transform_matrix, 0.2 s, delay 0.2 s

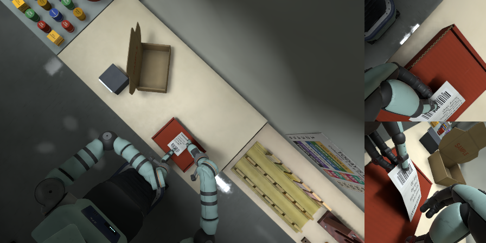R 586 -70 918, 10 -2 -100, 18 98 0, 42, tips 12 12 104, 18 66 105, 3 67 105. L 513 -3 913, 93 8 -36, 36 -10 93, 0, tips 13 -34 105, 18 -44 105, 3 -43 106. Base. Camera 587 -2 2084, 5 6 -100, 69 -72 0
right matrix: -0.978 0.184 0.096 0.586 0.183 0.983 -0.017 -0.070 -0.097 0.000 -0.995 0.918; gripper: 0.042; thumb: 0.012 0.012 0.104; index: 0.018 0.066 0.105; middle: 0.003 0.067 0.105
left matrix: -0.034 0.364 0.931 0.513 0.992 -0.105 0.077 -0.003 0.126 0.925 -0.358 0.913; gripper: 0.000; thumb: 0.013 -0.034 0.105; index: 0.018 -0.044 0.105; middle: 0.003 -0.043 0.106
base: 0.000 0.000 0.000

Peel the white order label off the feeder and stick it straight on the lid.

right matrix: -0.978 0.185 0.100 0.589 0.184 0.983 -0.017 -0.008 -0.102 0.002 -0.995 0.884; thumb: 0.013 0.011 0.105
left matrix: -0.007 0.552 0.834 0.508 0.990 -0.114 0.084 -0.002 0.141 0.826 -0.545 0.888; thumb: 0.013 -0.042 0.103; index: 0.017 -0.041 0.104; middle: 0.004 -0.039 0.104
